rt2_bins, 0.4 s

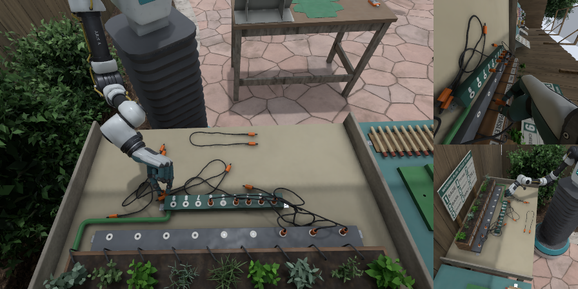R 596 -300 131, 70 -37 -62, 51 86 7, 2, tips 16 35 124, 16 58 126, 6 45 62, -10 43 56, -22 42 51. Base. Camera 922 -300 758, -48 30 -83, 58 82 -4

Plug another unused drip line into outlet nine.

0 132 133 96 116 125 144 253 127 121 131 127 134 131 128 129 128 128 128 128 128 128 128 128 128 128
